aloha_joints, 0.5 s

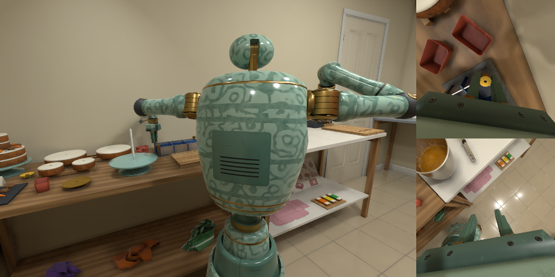R joints 84 68 -43 135 139 -135 96, 409 -293 1110, 40 2 -91, 25 -96 9, 40. L joints 78 87 -77 65 122 -100 101, 370 689 922, -1 1 -100, 100 3 -1, 22. Torso joints 294. Base. Camera -697 -114 1222, 91 35 -22, 35 -93 -3
[1.369, 1.524, -1.338, 1.139, 2.138, -1.752, 1.758, 0.20, 1.474, 1.187, -0.749, 2.357, 2.420, -2.356, 1.679, 0.37, 0.294, 0.000, 0.000, 0.000]

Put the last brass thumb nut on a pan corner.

[1.304, 1.519, -1.271, 1.131, 2.142, -1.753, 0.636, 0.00, 1.477, 1.186, -0.751, 2.357, 2.422, -2.358, 1.681, 0.37, 0.294, 0.000, 0.000, 0.000]
